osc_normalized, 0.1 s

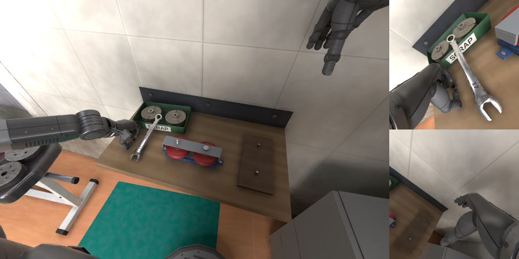R 473 -160 1264, 0 0 -100, 100 0 0, 96, tips 15 -12 123, 21 106 124, 4 106 125, -13 107 122, -28 104 102. L 443 359 875, 0 0 -100, -100 9 0, 15, tips 17 -26 106, 17 -69 107, 6 -43 74, -10 -40 66, -21 -39 60. Base. Head 14 46. Camera 81 0 1414, 66 18 -73, 24 -97 -2

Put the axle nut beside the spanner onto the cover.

[-0.003, -0.001, 0.001, 0.000, 0.000, 0.000, -1.00, 0.000, 0.000, 0.000, 0.000, 0.000, 0.000, 0.000, 0.000, 0.000, 0.000, 0.000, 0.000, 0.000, 0.000, 0.000, 0.000, 0.000, 0.000, 0.000, 0.000, 0.000, 0.69, 0.000, 0.000, 0.000, 0.000, 0.007, 0.005, 0.000, 0.000, 0.000, 0.000, 0.000, 0.000, 0.000, 0.000, 0.000, 0.000, 0.000, 0.000, 0.000, 0.000]
